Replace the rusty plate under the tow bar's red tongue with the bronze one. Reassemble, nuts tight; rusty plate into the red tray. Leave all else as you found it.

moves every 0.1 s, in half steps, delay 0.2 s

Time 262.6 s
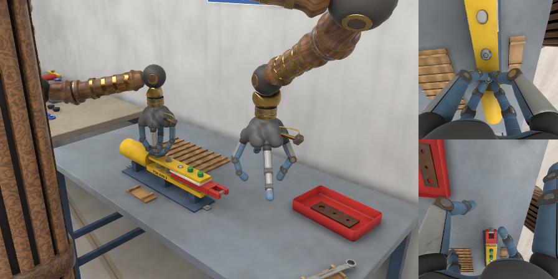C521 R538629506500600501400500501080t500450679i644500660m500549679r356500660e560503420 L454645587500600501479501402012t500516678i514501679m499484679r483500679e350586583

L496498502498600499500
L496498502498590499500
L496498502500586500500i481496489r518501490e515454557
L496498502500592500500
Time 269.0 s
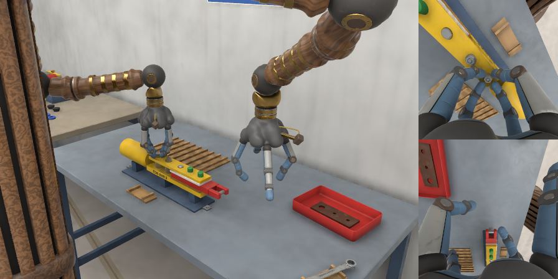C521 R538629506500600501400500501080t500450679i644500660m500549679r356500660e560503420 L454646587500600499444499417027t500523679i523500679m500476679r477500679e349583589

L497500498502394501500
L496498500502394501500
L497498501502394501500
L498500499502394501500
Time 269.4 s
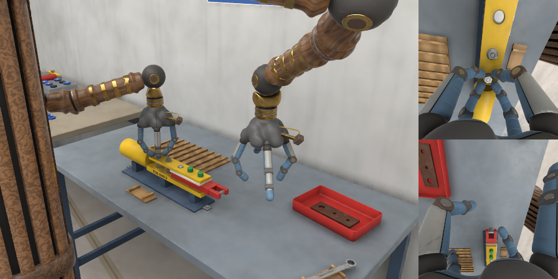C521 R538629506500600501400500501080t500450679i644500660m500549679r356500660e560503420 L454646587500600499524499403027t500523679i523500679m500477679r477500679e352592567

L498500499502396501500
L496500500502398501500
L496500500500402500500e518510464
L497498501500406500500
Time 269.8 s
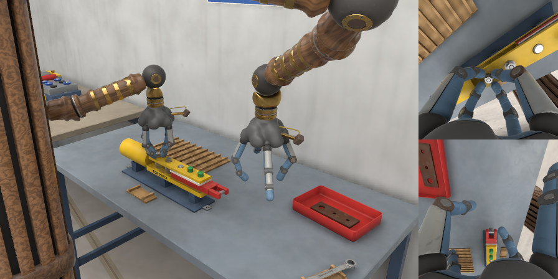C521 R538629506500600501400500501080t500450679i644500660m500549679r356500660e560503420 L454646587500600500587500451027t500523679i523500679m500477679r477500679e357596554

L498498499500432500500
L498500499502472501500
hold
L496498500500500500500
